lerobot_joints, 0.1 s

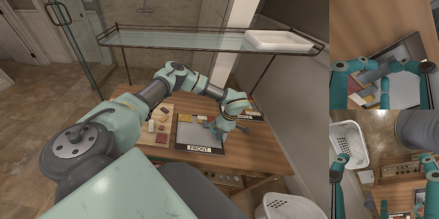R joints 91 59 -77 131 -124 125 119, 367 -265 234, 0 0 -100, 0 100 0, 142, tips 0 -82 147, 71 41 147, -71 41 147. L joints 85 25 -106 84 -115 84 -106, 541 130 45, -2 -2 -100, -77 -63 3, 28, tips 0 20 131, 21 -9 133, -21 -10 132. Torso joints 326. Base. Head 47 46. Camera 81 58 622, 47 51 -72, 73 -68 0
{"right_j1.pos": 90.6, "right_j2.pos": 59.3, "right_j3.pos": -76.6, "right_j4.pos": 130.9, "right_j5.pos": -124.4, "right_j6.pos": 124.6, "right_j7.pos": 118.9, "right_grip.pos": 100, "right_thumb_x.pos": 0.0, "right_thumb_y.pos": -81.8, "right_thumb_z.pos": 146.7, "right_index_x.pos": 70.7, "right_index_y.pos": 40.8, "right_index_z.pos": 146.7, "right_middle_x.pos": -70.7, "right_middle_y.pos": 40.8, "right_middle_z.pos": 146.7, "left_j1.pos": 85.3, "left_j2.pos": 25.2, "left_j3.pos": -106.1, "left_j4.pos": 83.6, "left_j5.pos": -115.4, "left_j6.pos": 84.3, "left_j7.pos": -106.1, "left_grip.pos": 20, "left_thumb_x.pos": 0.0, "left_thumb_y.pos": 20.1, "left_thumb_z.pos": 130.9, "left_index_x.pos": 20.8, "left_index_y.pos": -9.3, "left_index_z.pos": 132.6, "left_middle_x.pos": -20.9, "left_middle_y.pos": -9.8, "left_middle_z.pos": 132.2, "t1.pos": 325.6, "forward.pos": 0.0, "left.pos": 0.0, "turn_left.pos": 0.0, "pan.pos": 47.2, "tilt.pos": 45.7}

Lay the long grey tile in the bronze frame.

{"right_j1.pos": 90.6, "right_j2.pos": 59.3, "right_j3.pos": -76.6, "right_j4.pos": 130.9, "right_j5.pos": -124.4, "right_j6.pos": 124.6, "right_j7.pos": 118.9, "right_grip.pos": 100, "right_thumb_x.pos": 0.0, "right_thumb_y.pos": -81.8, "right_thumb_z.pos": 146.7, "right_index_x.pos": 70.7, "right_index_y.pos": 40.8, "right_index_z.pos": 146.7, "right_middle_x.pos": -70.7, "right_middle_y.pos": 40.8, "right_middle_z.pos": 146.8, "left_j1.pos": 85.0, "left_j2.pos": 25.0, "left_j3.pos": -106.2, "left_j4.pos": 83.1, "left_j5.pos": -115.2, "left_j6.pos": 84.3, "left_j7.pos": -106.4, "left_grip.pos": 9, "left_thumb_x.pos": 0.0, "left_thumb_y.pos": 20.6, "left_thumb_z.pos": 130.6, "left_index_x.pos": 14.8, "left_index_y.pos": -8.2, "left_index_z.pos": 129.7, "left_middle_x.pos": -15.0, "left_middle_y.pos": -8.5, "left_middle_z.pos": 129.3, "t1.pos": 325.6, "forward.pos": 0.0, "left.pos": 0.0, "turn_left.pos": 0.0, "pan.pos": 47.2, "tilt.pos": 45.7}
